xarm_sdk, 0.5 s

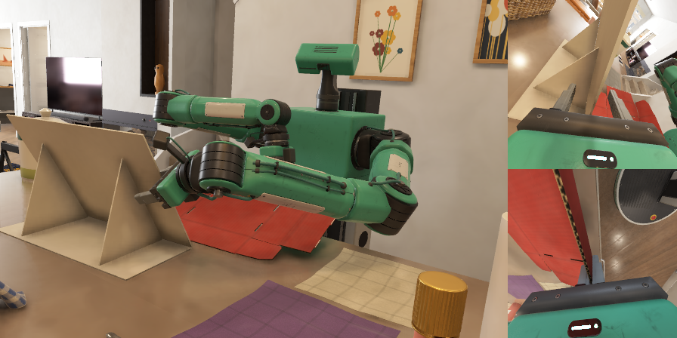R 407 124 1009, 7 25 -97, -96 -24 -13, 2. L 773 102 1073, 4 -94 -35, -84 -22 50, 63. Base. Camera 1220 814 1286, -70 -68 -20, -70 71 6
right.set_servo_cartesian([406.5, 123.7, 1008.8, -172.3, 12.7, -74.6])
right.set_gripper_position(19)
left.set_servo_cartesian([773.1, 102.2, 1072.6, 124.6, -52.4, -26.3])
left.set_gripper_position(491)
base.move(0.0, 0.0, 0.0)

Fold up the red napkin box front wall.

right.set_servo_cartesian([404.8, 139.8, 989.8, -173.4, 12.6, -76.0])
right.set_gripper_position(0)
left.set_servo_cartesian([768.2, 160.3, 1090.3, 128.3, -51.3, -30.1])
left.set_gripper_position(606)
base.move(0.1, -0.1, 0.0)
